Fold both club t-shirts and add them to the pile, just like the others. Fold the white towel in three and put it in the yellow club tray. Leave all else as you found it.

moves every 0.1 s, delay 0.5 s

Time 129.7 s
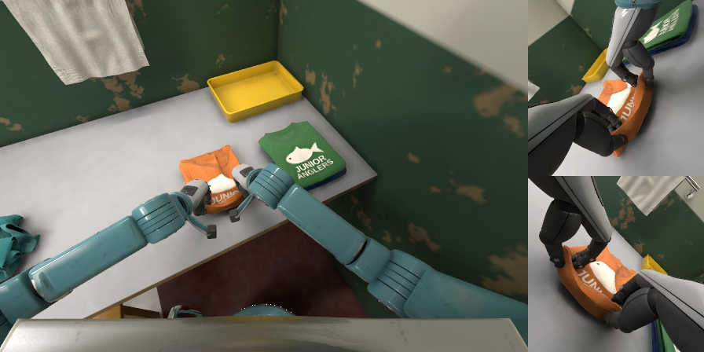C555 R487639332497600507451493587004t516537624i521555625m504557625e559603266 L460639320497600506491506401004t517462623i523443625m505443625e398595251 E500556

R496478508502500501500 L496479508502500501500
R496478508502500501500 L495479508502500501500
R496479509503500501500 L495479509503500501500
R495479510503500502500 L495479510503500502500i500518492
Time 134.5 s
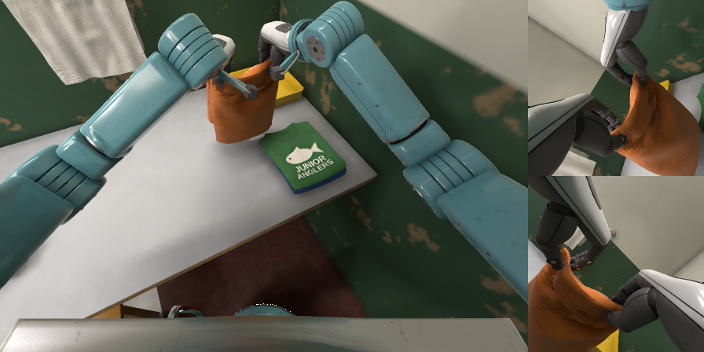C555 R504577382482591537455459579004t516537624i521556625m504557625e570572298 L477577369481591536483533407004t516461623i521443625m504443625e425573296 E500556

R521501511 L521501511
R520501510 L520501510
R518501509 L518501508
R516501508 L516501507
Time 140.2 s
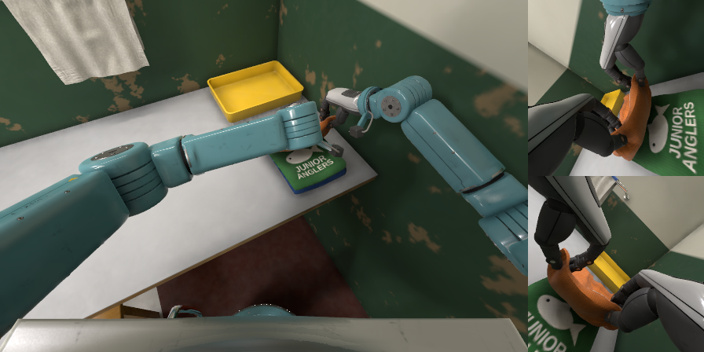C555 R544611370490597520450478584004t516537624i521556625m504557625e599581280 L519611356490597520483518403004t516462623i521443625m504443624e449572298 E500556

R504514494497500499500 L504514494497500499500m500508497
R503511495497500499500 L503512495497500499500
R503509496 L502509496
R501506497499500499500 L501506497499500499500t502475489
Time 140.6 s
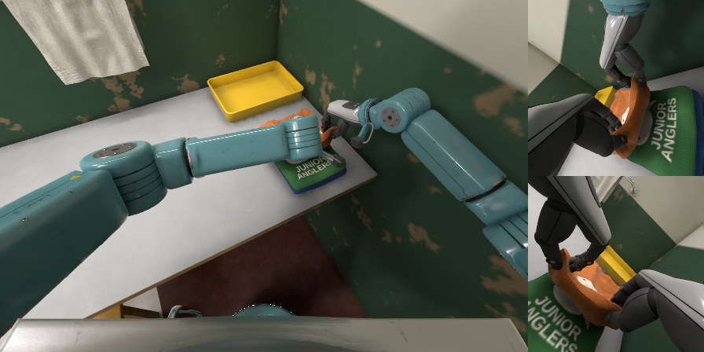C555 R546618366492598515449483584004t516537624i521555625m504557625e600583277 L521618352493599515484514402004t516462623i521443625m504443624e450571298 E500556

R501504498499500499500
L500501499
hold
L500501500499500500500
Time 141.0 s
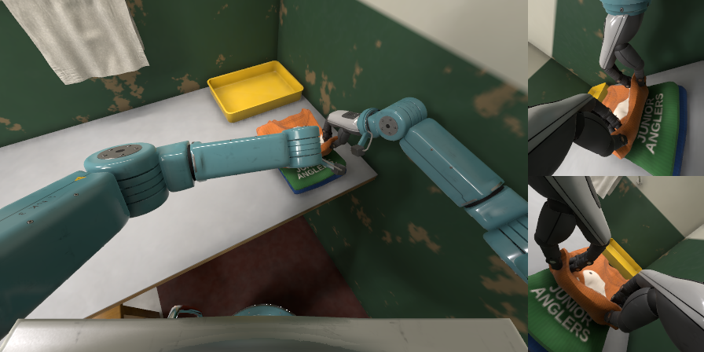C555 R548624363494599510449488585004t516537624i521555625m504557625e600583276 L522624349494599510484509402004t516462623i521443625m504443624e451572297 E500556

hold
hold
hold
hold
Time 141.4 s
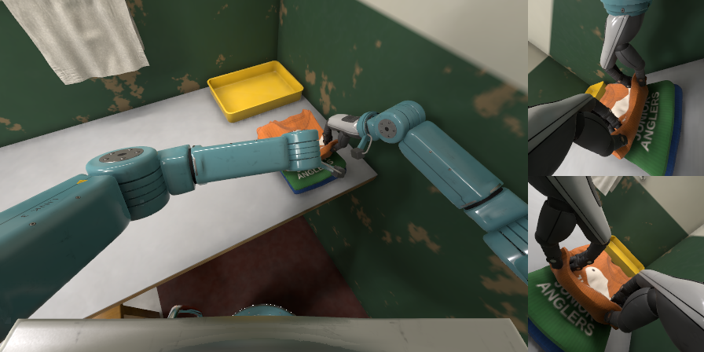C555 R549626362495599509449490585004t516537624i521555625m504557624e600584276 L523626348495599510484509402004t516462624i521443625m504443625e451573297 E500556

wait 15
Re493508498
Re485515495
Re481517494
Re480516495
R500501500e482514496 L500500500
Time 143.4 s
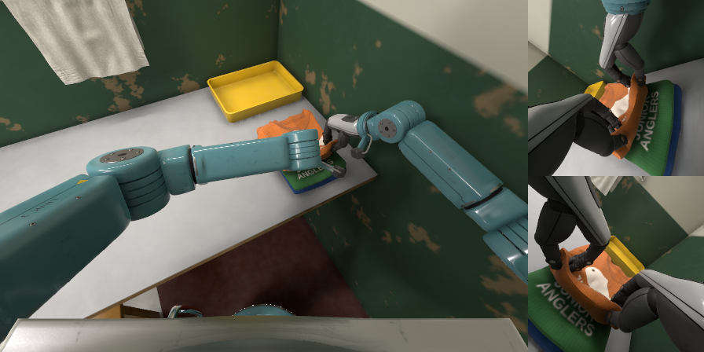C555 R549626362495599509449490585004t516537624i521555625m504557624e600584276 L523626348495600509484508402004t516462624i521443625m504443625e451573297 E500556

Re489508498
hold
hold
R500501498 L501501498
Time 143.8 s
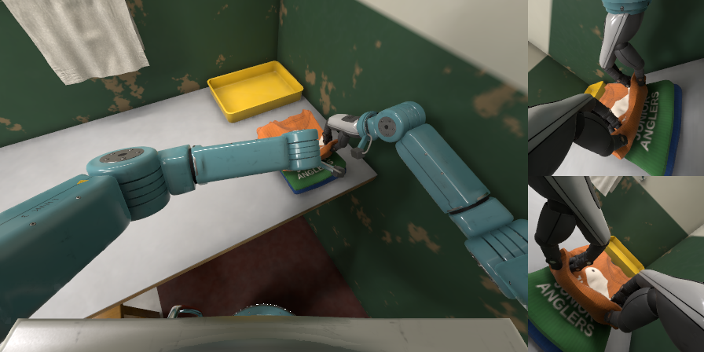C555 R549626362495599509449490585004t516537624i521555625m504557624e596589274 L523626348495600509484508402004t516462624i521443625m504443625e451573297 E500556

R501503496499500499500 L501503496499500499500
R502505494498501499500 L502505494
R503506493498501499500 L502506493498501499500
R503507493498501499500 L503507492
